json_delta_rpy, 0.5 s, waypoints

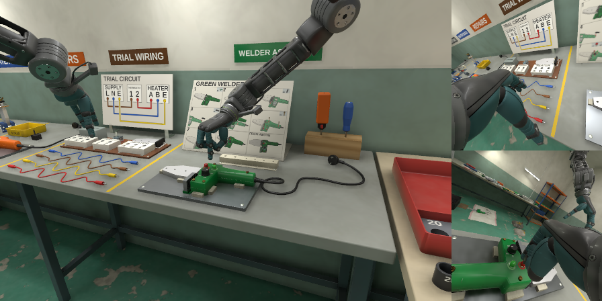R 186 -27 90, -24 24 -94, -47 82 33, 0, tips 21 44 80, 18 45 124, 6 44 74, -10 40 66. L 223 300 195, 5 -14 -99, -97 -25 -1, 96, tips 15 12 123, 21 -106 124, 4 -106 125, -13 -107 122. Base. Camera -571 6 399, 93 -10 -36, -13 -99 -4

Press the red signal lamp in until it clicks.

{"right": {"position": {"x": 5.8, "y": 9.1, "z": -24.6}, "rotation": {"roll": -0.1, "pitch": 0.0, "yaw": 0.0}, "thumb": {"thumb_x": 0.0, "thumb_y": 0.0, "thumb_z": -0.1}, "index": {"index_x": -0.1, "index_y": 2.1, "index_z": 1.1}, "middle": {"middle_x": 0.0, "middle_y": 0.0, "middle_z": -0.1}, "ring": {"ring_x": -0.2, "ring_y": -0.6, "ring_z": -0.1}}, "left": {"position": {"x": 0.1, "y": 0.0, "z": 0.0}}, "base": {"forward": 0.0, "left": 0.1, "turn_left": 0.0}}
